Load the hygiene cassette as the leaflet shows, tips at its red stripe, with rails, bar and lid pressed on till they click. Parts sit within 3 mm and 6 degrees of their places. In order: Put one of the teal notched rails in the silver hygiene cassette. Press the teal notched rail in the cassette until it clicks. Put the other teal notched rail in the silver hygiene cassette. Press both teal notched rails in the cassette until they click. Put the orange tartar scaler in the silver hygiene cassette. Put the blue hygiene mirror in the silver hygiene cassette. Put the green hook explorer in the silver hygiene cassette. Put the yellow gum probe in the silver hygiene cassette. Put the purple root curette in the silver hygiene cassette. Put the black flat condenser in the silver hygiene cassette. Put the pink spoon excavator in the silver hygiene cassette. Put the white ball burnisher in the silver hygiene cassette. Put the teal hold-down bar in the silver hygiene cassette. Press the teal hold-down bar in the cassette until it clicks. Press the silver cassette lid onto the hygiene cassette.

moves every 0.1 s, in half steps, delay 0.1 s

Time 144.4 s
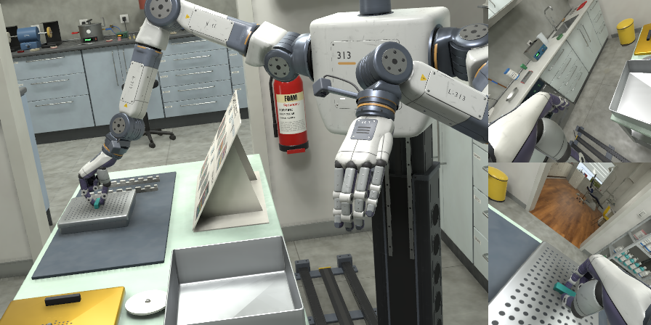C518 R384650658496600499400496498001t514535623i516556624m506544567r490541559l479538554e447532677 L534602483500600500551500586096t515512623i521394624m504394625r487393622l472396602e618595512

R500490500t500496500i500503500
R502478499t500495500i500505500
R502468499t500490500i499512500m500499503r500500502l500500503
R503464501t501493501i499510501m500499505
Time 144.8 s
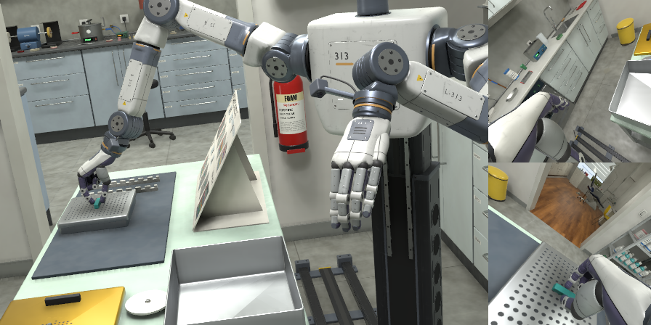C518 R384649659497600499400497498005t514531624i516558625m506544567r490541559l479538554e448529676 L533602483500600500551500586096t515512623i521394624m504394625r487393622l472396602e618595512

R501456502m500500505
R500444500m500500504r500500502l500500502
R499430498i500501500
R500422500m500500502r500500502
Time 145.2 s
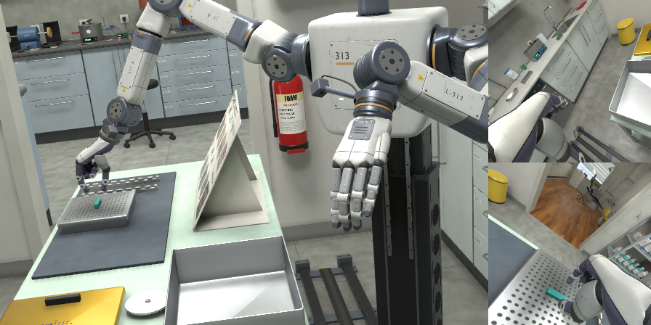C518 R384640659497600499400497498017t515524624i515569625m506543571r490541561l479538557e451521674 L533602483500600500551500586096t515512623i521394624m504394625r487393622l472396602e618595512

R502434499r500500502l500501501
R500452500r500500502
R498478501r500500502l500501501
R498494501
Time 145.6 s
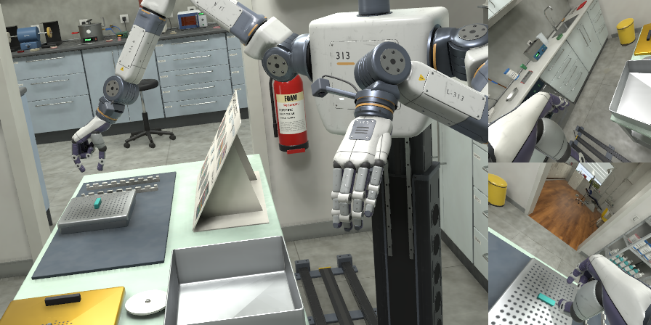C518 R384625658496600499400496498018t515524625i515570625m506543574r490541564l479539558e458511670 L534602483500600500551500586096t515512623i521394624m504394625r487393622l472396602e618595512

Rr500499501
hold
hold
hold
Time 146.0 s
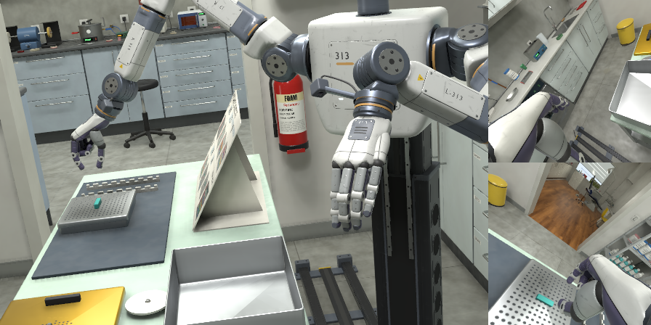C518 R384623659497600499400497498018t515524625i515570625m506543574r490540566l479539559e458511670 L533602483500600500551500586096t515512623i521394624m504394625r487393622l472396602e618595512

hold
hold
hold
hold
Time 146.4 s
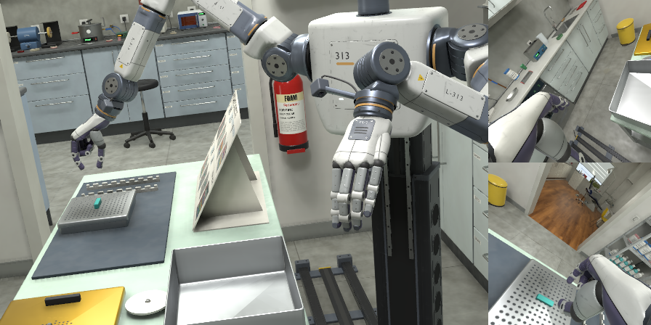C518 R384623659497600499400497498018t515524625i515570625m506543574r490540566l479539559e458511670 L533602483500600500551500586096t515512623i521394624m504394625r487393622l472396602e618595512

hold
hold
hold
hold
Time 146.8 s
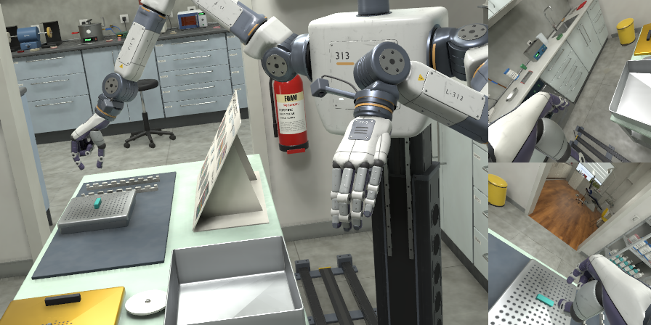C518 R384623659497600499400497498018t515524625i515570625m506543574r490540566l479539559e458511670 L533602483500600500551500586096t515512623i521394624m504394625r487393622l472396602e618595512

done
